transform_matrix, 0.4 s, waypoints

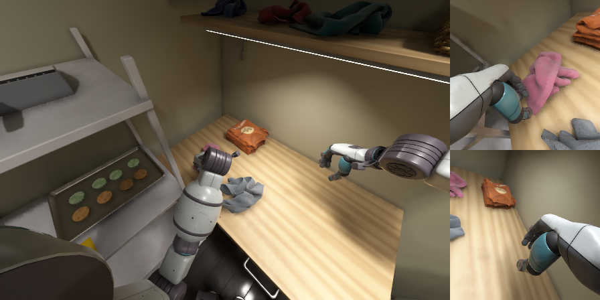R 566 -315 1013, -1 0 -100, 97 22 -1, 40, tips 22 28 153, 30 88 155, 6 89 155. L 532 190 889, 0 1 -100, -60 -80 -1, 30, tips 22 -33 153, 29 -84 154, 6 -84 154. Base. Head 12 48. Camera 151 16 1508, 65 14 -74, 21 -98 0
right matrix: -0.225 0.974 -0.011 0.566 0.974 0.225 0.004 -0.315 0.007 -0.010 -1.000 1.013; gripper: 0.040; thumb: 0.022 0.028 0.153; index: 0.030 0.088 0.155; middle: 0.006 0.089 0.155
left matrix: 0.797 -0.604 0.000 0.532 -0.604 -0.797 0.010 0.190 -0.006 -0.008 -1.000 0.889; gripper: 0.030; thumb: 0.022 -0.033 0.153; index: 0.029 -0.084 0.154; middle: 0.006 -0.084 0.154
base: 0.000 0.000 0.000
head: 0.209 0.837

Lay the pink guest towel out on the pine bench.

right middle: 0.006 0.089 0.154
left matrix: 0.771 -0.636 0.017 0.537 -0.636 -0.771 0.035 0.190 -0.009 -0.038 -0.999 0.848; index: 0.029 -0.083 0.154
